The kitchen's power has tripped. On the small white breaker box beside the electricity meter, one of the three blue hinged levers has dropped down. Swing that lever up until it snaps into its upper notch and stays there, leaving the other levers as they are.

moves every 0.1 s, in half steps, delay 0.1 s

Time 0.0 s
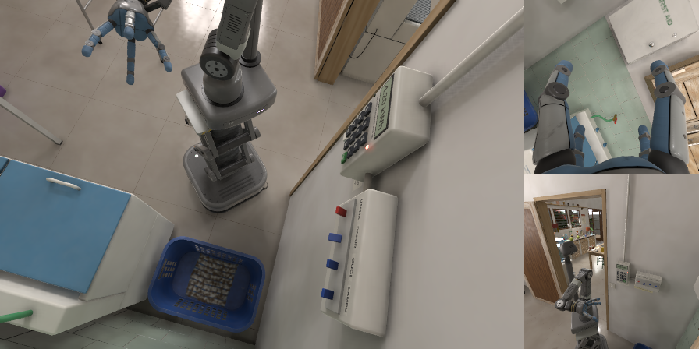C570 R443614347510507401406468489126t500427623i572500623m500572623r428500623e501591390

R498498500
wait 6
R501502465507502487500
R504504429514502472500
R512506398520504461500
R522506380524506452500
R537506373525506448500
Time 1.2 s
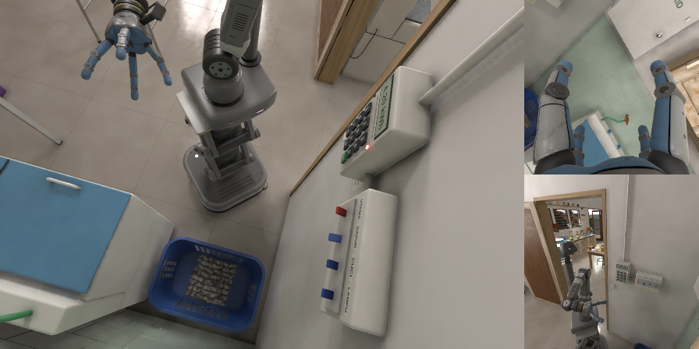C570 R444615334510514401402487488126t500427623i572500623m500572623r428500623e504591396

R549508375525506448500
R562508382525506448500
R573508388527506448500
R583508398527506448500
R594508405525508448500
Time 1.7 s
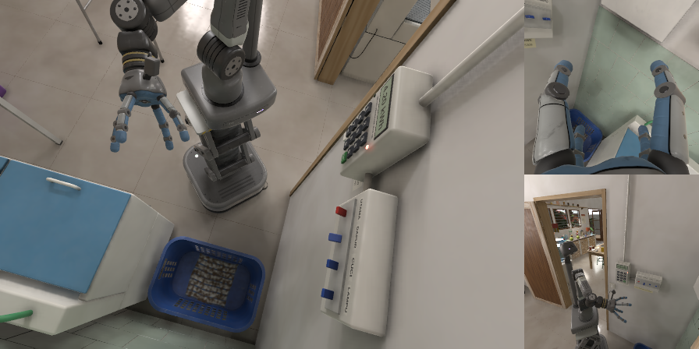C570 R459617302517530406407537495126t500427623i572500623m500572623r428500623e493590405

R603506414522508449500
R609506422523506447500
R612508428525504448500
R615508435525504448500
R620508440523506447500
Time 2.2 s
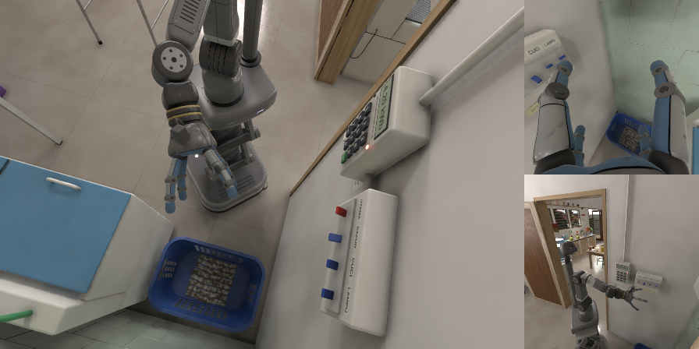C570 R487620279529541413435575513126t500427623i572500623m500572623r428500623e483588394

R620506448523506447500
R610506459522504453500
R594504466518504461500
R565502478512504470500
R537500489508502481500
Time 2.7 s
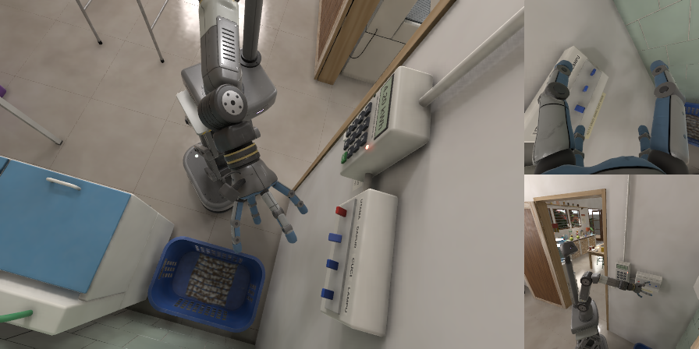C570 R517622266544542420474591533126t500427623i572500623m500572623r428500623e485590378

R517498495504500491500
R506498499
hold
hold
hold
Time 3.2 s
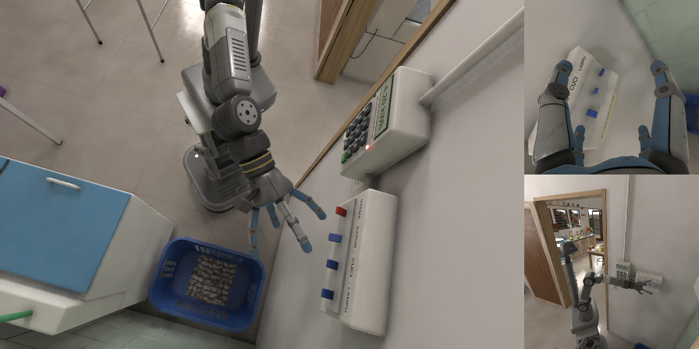C570 R523622264547541422482591537126t500427623i572500623m500572623r428500623e486591375

hold
hold
R495496503
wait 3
R501514494
R504532489
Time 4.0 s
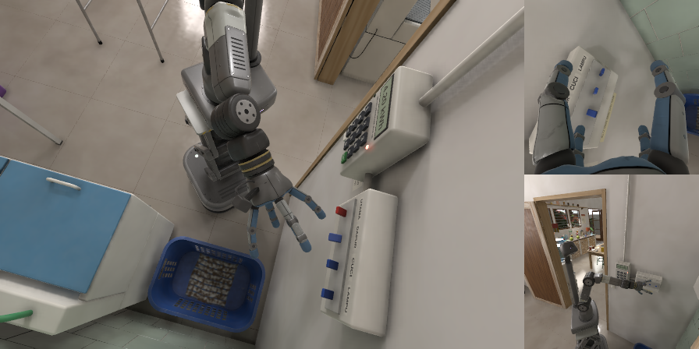C570 R523622264547541422482591537126t500427623i572500623m500572623r428500623e486591376

R509548484
R511556478
R511560478
R510554480
R520540480
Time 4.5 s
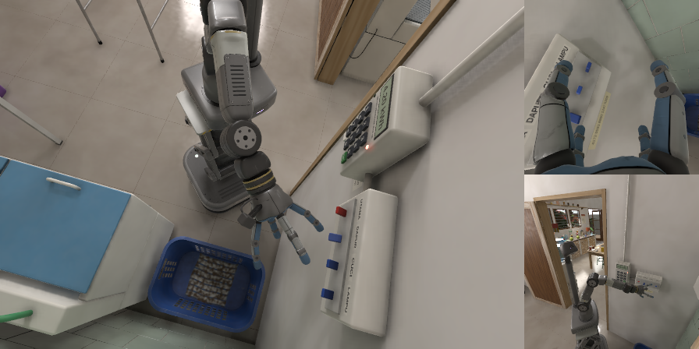C570 R526635259547541422482591537126t500427623i572500623m500572623r428500623e488594368

R529524479
R527506485
R520490492
R511478496
R504472501
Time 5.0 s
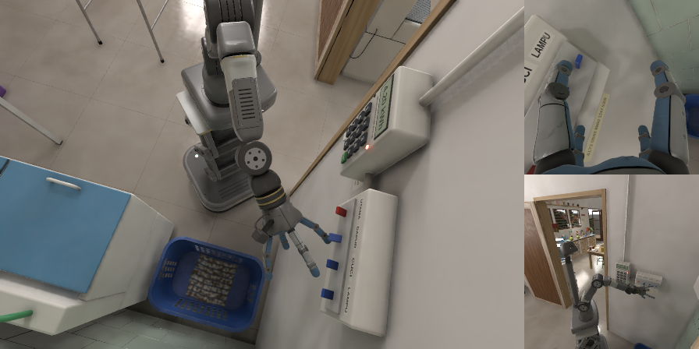C570 R532641254547541422482591537126t500427623i572500623m500572623r428500623e491597362

R500472502
R500470500
R498466500
R500468502r495500498
R504478501r494500498
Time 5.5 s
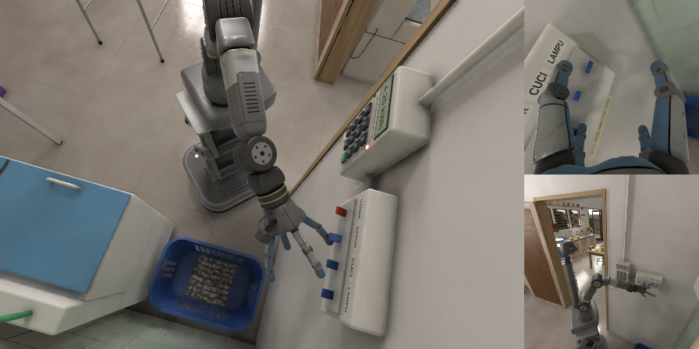C570 R532636254547541422479591536126t500427623i572500623m500572623r432500625e490596363

Rr497500499
hold
Rr498500499
R493494505
R475492515504502501500
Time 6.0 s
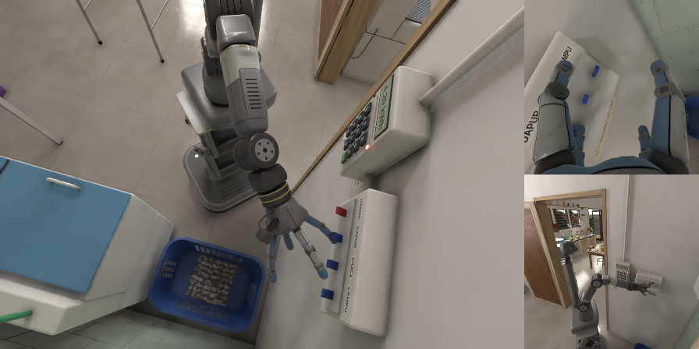C570 R533633254547541422481591536126t500427623i572500623m500572623r428500624e491596363

R449490529506500501500
R430480545509500504500
R420466553511500504500r501500500
R424458556511500506500r501500500
R437456553509500506500
